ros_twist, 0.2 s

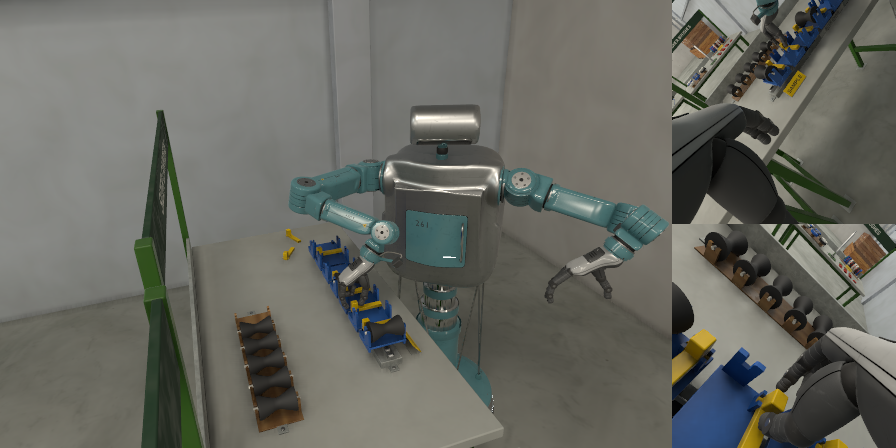R 489 -157 90, 1 1 -100, 62 -78 0, 16, tips 15 26 124, 15 68 125, 6 44 73. L 437 400 191, 0 0 -100, -34 94 0, 96, tips 15 22 118, 21 -115 119, 5 -115 120. Base. Camera 1526 253 849, -83 -36 -42, -38 92 -5

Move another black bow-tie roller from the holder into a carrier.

right_twist: {linear: {x: 0.000, y: -0.001, z: 0.082}, angular: {x: 0.00, y: 0.00, z: 0.00}}
right_gripper: {position: 0.016}
right_thumb: {thumb_x: 0.000, thumb_y: 0.000, thumb_z: 0.000}
right_index: {index_x: 0.000, index_y: 0.000, index_z: 0.000}
right_middle: {middle_x: 0.000, middle_y: 0.000, middle_z: 0.000}
left_twist: {linear: {x: 0.000, y: 0.000, z: 0.000}, angular: {x: 0.00, y: 0.00, z: 0.00}}
left_gripper: {position: 0.096}
left_thumb: {thumb_x: 0.000, thumb_y: 0.000, thumb_z: 0.000}
left_index: {index_x: 0.000, index_y: 0.000, index_z: 0.000}
left_middle: {middle_x: 0.000, middle_y: 0.000, middle_z: 0.000}
cmd_vel: {linear: {x: 0.000, y: 0.000}, angular: {z: 0.00}}
